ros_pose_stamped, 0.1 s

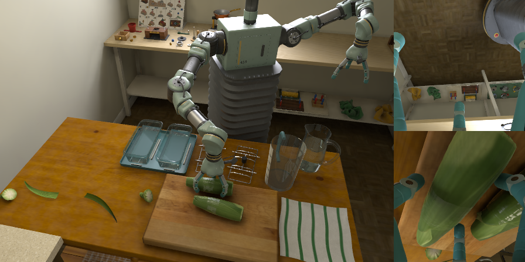R 635 -351 80, 10 -5 -99, 89 -44 12, 100, tips 0 -58 146, 50 29 147, -50 29 147. L 301 429 301, 0 0 -100, 0 -100 0, 142, tips 0 82 147, 71 -41 147, -71 -41 147. Base. Camera 1374 -588 1031, -74 18 -65, 24 97 0
right_pose: {position: {x: 0.6349, y: -0.3513, z: 0.0804}, orientation: {x: 0.847, y: 0.529, z: 0.029, w: 0.050}}
right_gripper: {position: 0.0999}
right_thumb: {thumb_x: 0.0000, thumb_y: -0.0579, thumb_z: 0.1465}
right_index: {index_x: 0.0501, index_y: 0.0291, index_z: 0.1468}
right_middle: {middle_x: -0.0502, middle_y: 0.0291, middle_z: 0.1469}
left_pose: {position: {x: 0.3010, y: 0.4291, z: 0.3013}, orientation: {x: 1.000, y: 0.000, z: -0.001, w: 0.001}}
left_gripper: {position: 0.1421}
left_thumb: {thumb_x: 0.0000, thumb_y: 0.0820, thumb_z: 0.1466}
left_index: {index_x: 0.0711, index_y: -0.0410, index_z: 0.1465}
left_middle: {middle_x: -0.0711, middle_y: -0.0410, middle_z: 0.1465}
base: {forward: 0.0000, left: 0.0000, turn_left: 0.000}

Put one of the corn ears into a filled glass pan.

right_pose: {position: {x: 0.6350, y: -0.3514, z: 0.0805}, orientation: {x: 0.847, y: 0.529, z: 0.029, w: 0.050}}
right_gripper: {position: 0.0966}
right_thumb: {thumb_x: 0.0000, thumb_y: -0.0533, thumb_z: 0.1465}
right_index: {index_x: 0.0466, index_y: 0.0271, index_z: 0.1467}
right_middle: {middle_x: -0.0468, middle_y: 0.0270, middle_z: 0.1468}
left_pose: {position: {x: 0.3011, y: 0.4291, z: 0.3013}, orientation: {x: 1.000, y: 0.000, z: -0.001, w: 0.001}}
base: {forward: 0.0001, left: 0.0000, turn_left: 0.000}
